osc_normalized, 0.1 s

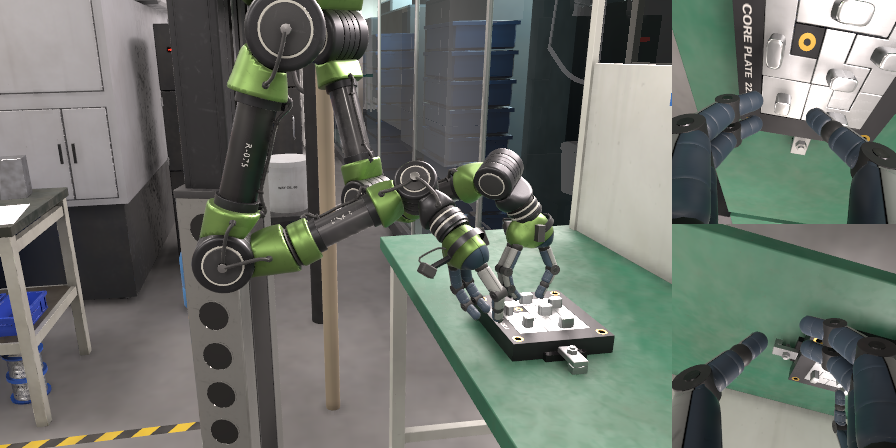R 407 -221 131, 38 0 -93, -53 82 -21, 27, tips 0 -23 146, 12 22 147, -12 22 147. L 496 -56 99, -1 -19 -98, 94 33 -8, 37, tips 0 28 146, 12 -26 147, -12 -26 147. Base. Camera 310 -1100 549, -17 94 -29, 99 17 -2

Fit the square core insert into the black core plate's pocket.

[0.000, 0.000, 0.000, 0.000, 0.000, 0.000, 0.56, 0.000, 0.000, 0.000, 0.000, 0.000, 0.000, 0.000, 0.000, 0.000, -0.050, 0.144, 0.061, -0.045, -0.121, 0.079, 0.37, 0.000, 0.000, 0.000, 0.000, 0.000, 0.000, 0.000, 0.000, 0.000, 0.000, 0.000, 0.000]
